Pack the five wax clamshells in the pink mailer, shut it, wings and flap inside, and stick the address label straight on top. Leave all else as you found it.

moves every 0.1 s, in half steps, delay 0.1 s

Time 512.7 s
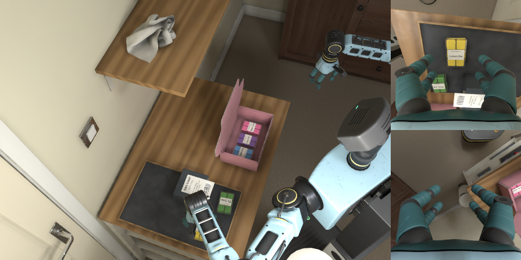C559 R606825496500600500417500444054t519465631i519535631m481535631r481465631e679781474 L477852357500600500404500528080t519548631i519453631m481453632r481548631e511772293

L503552501
L500574500t500496500i500504500m500503500r500496500
L500584500
L502582499t500496500i500504500r500496500e471524518
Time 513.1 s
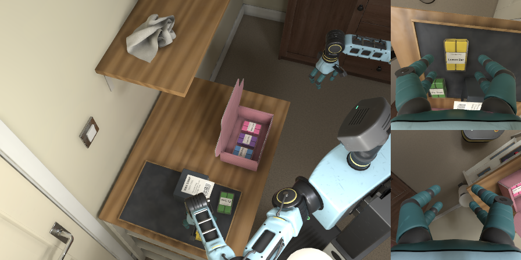C559 R606825497500600500417500444054t519465631i519535631m481535631r481465631e679781474 L477860358500600500404500528076t519546631i519454631m481454632r481546631e509773295

L502566499t500496500i500504500m500503500r500496500e476520516
L504548498t500496500i500504500m500503500r500496500
L504528498t500496500i500504500m500503500r500496500
Lt500496500i500504500m500504500r500496500
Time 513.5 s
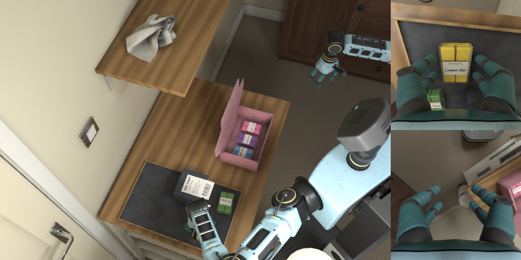C559 R606825496500600500417500444054t519465631i519535631m481535631r481465631e679781474 L477870357500600500404500528067t519541631i519458631m481457632r481542631e505776297

Lt500495500i500505500r500495500
Lt500495500m500504500
Lt500495500i500505500m500504500r500495500
Lt500495500i500505500m500504500r500495500
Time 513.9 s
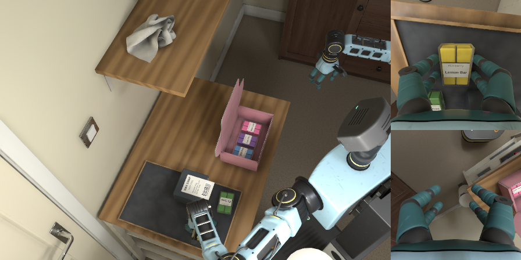C559 R606825497500600500417500444054t519465631i519535631m481535631r481465631e679781474 L477871358500600500404500528057t519536631i519463631m481461632r481537631e504776298

Lt500495500i500505500m500504500r500495500
Lt500500499i500500499m500504500r500495500
Lt500501500m500505500r500500499
Lt500496499i500506499m500504499r500495499
Lt500490499i500514498m500512498r500487498
Lt500485497i500521496m500519496r500479495
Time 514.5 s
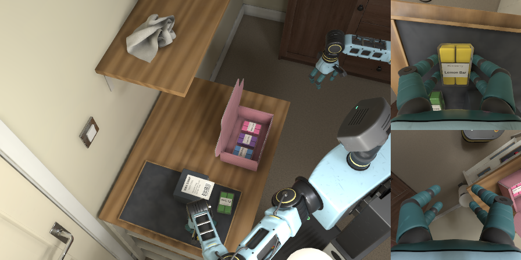C559 R606825496500600500417500444054t519465631i519535631m481535631r481465631e679781474 L477871358500600500404500528053t519533631i519465631m481465631r481534631e504776298

Lt500485497i500522496m500520496r500479495
L507490497t500486497
L515478495
L521450492
L523422493
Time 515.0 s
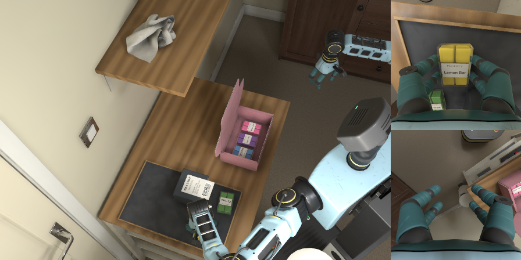C559 R606825497500600500417500444054t519465631i519535631m481535631r481465631e679781474 L478870357500600500404500528050t519532631i519465631m481465631r481532631e505776297

L522394499
L522382509e539486475
L530396535499502498500
L544422561499504498500
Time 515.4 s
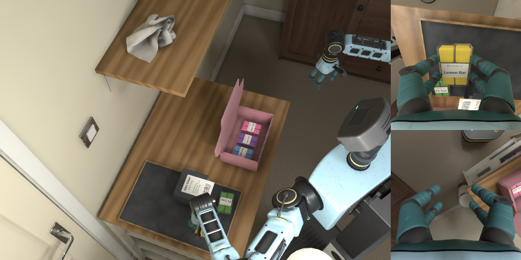C559 R606825496500600500417500444054t519465631i519535631m481535631r481465631e679781474 L481857357499600500404499528050t519532631i519465631m481465631r481532631e511772293

L561454591
L572476614500504500500
L581490625500506500500
L586496630
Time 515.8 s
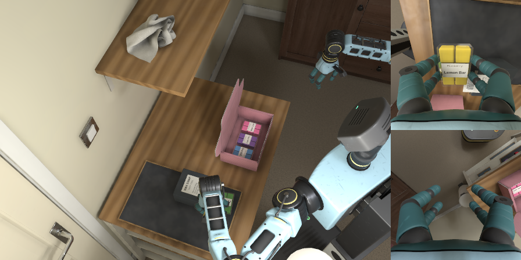C559 R606825497500600500417500444054t519465631i519535631m481535631r481465631e679781475 L490847371499600499405500530050t519532631i519465631m481465631r481532631e505775297

L586498630502506499500
L588498631
L588498631502504499500
L587498632502504499500e443584671
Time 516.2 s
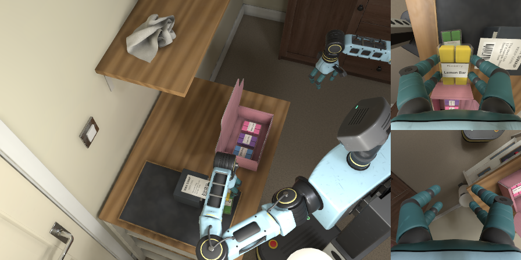C559 R606825497500600500417500444054t519465631i519535631m481535631r481465631e679780474 L503847392499600499406500533050t519532631i519465631m481465631r481532631e490787314

L584498635502504499500
L580498637502506499500
L571498641
L563498643
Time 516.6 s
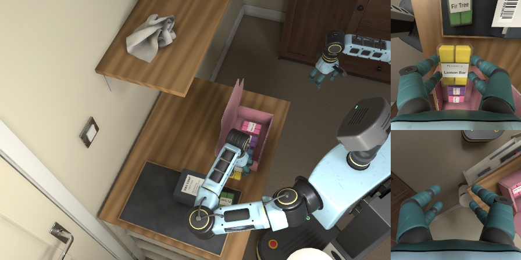C559 R606825497500600500417500444054t519465631i519535631m481535631r481465631e679781474 L513847410500600499406500534050t519532631i519465631m481465631r481532631e482799341

L556498646
L554500647
L550500647
L550500647
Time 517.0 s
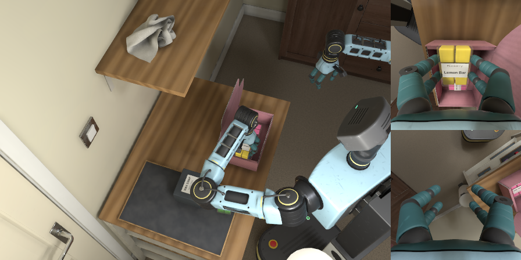C559 R606825497500600500417500444054t519465631i519535631m481535631r481465631e679781474 L522847432500600498407501536050t519532631i519465631m481465631r481532631e486804367

L545498642
L544498634
L534498610
L525500581
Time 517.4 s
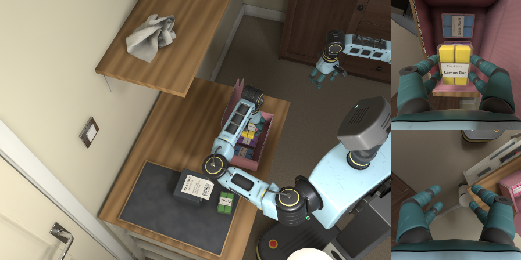C559 R607825497500600500417500444054t519465631i519535631m481535631r481465631e679781474 L530847457500600498407501536050t519532631i519465631m481465631r481532631e496804388

L514500549
hold
hold
hold
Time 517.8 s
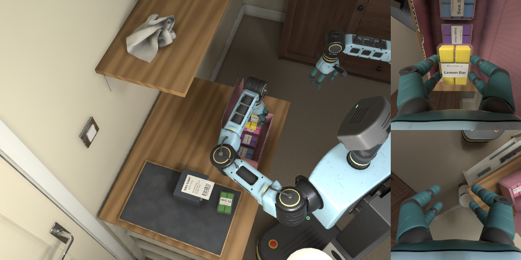C559 R607825497500600500417500444054t519465631i519535631m481535631r481465631e679781474 L533847466500600499407500536050t519532631i519465631m481465631r481532631e503802396

hold
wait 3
L498498496
L497498495
hold
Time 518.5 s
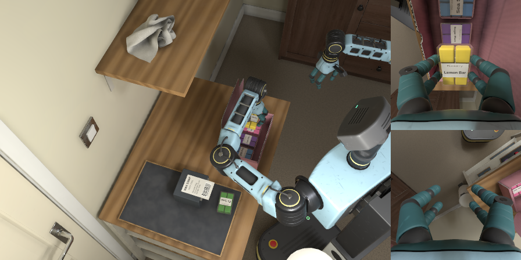C559 R607825497500600500417500444054t519465631i519535631m481535631r481465631e679781474 L533847466500600499407500536050t519532631i519465631m481465631r481532631e503802396

hold
hold
hold
L499512498
L499528498
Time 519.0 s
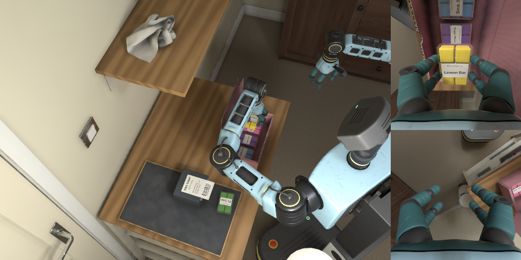C559 R607825497500600500417500444054t519465631i519535631m481535631r481465631e679781474 L533847466500600499407500536050t519532631i519465631m481465631r481532631e503802396

L499554498
L499574498
L500584496
L500580496t500490498i500517497m500516497r500485497
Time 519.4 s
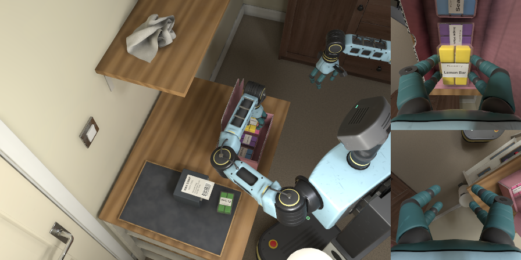C559 R607825497500600500417500444054t519465631i519535631m481535631r481465631e679781474 L533855466500600499407500536050t519532631i519465631m481465631r481532631e503805396

L500564496t500497499i500506499m500505499r500495499
L499544498t500501500i500499500m500499500r500501500
Lt500503500i500497500m500497500r500503500
L499510498t500505500i500495500m500495500r500505500
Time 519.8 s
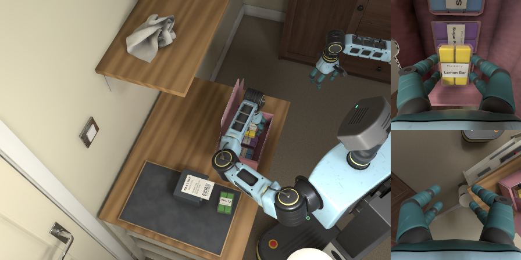C559 R607825497500600500417500444054t519465631i519535631m481535631r481465631e679781474 L533865466500600499407500536054t519533631i519464631m481463631r481533631e504809395

Lt500511500i500490500m500490500r500511500
L498496496t500509500i500493500m500494500r500509500
L498480496t500505500i500497500
L498456496r500502500
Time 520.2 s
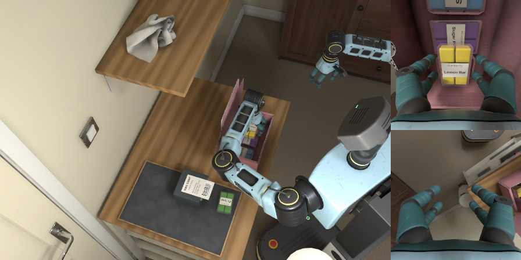C559 R607825497500600500417500444054t519465631i519535631m481535631r481465631e679781474 L533866466500600499407500536071t519543631i519456631m481456631r481542631e504810395

L501426497
L501404497
L501406497
L499420498
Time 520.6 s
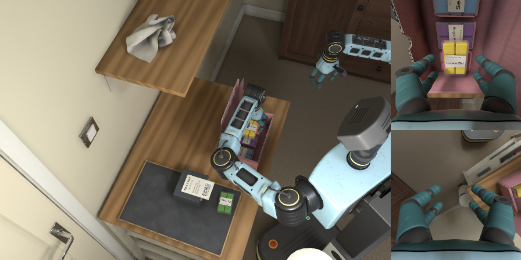C559 R607825497500600500417500444054t519465631i519535631m481535631r481465631e679781474 L533855466500600500407500536071t519543631i519456631m481456631r481543631e503807395

L501450497
L501472497
hold
hold
